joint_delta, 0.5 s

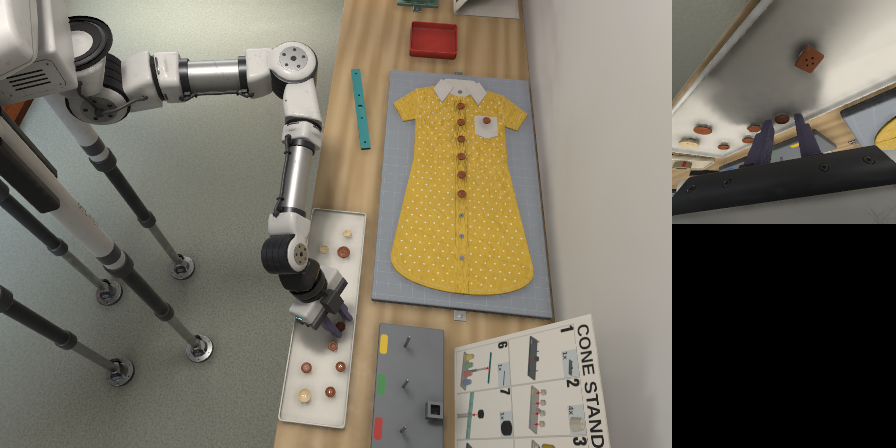R joints 4 88 103 111 -53 -67 -74, 545 -485 23, 32 -41 -85, 78 62 0, 30. Torso joints 627. Base. Camera 438 -766 984, 16 46 -88, 94 -33 0

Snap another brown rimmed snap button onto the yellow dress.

R502498501498502501500470 B500500500
